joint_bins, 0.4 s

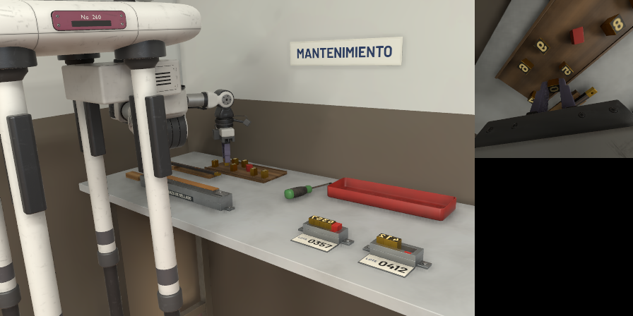R joints -82 94 92 102 86 87 10, 672 267 51, -1 0 -100, -48 -88 0, 21. Torso joints 636. Base. Camera -375 -974 476, 64 72 -25, 74 -67 -5

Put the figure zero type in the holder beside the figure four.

133 137 111 162 111 140 110 0 128 128 128 128
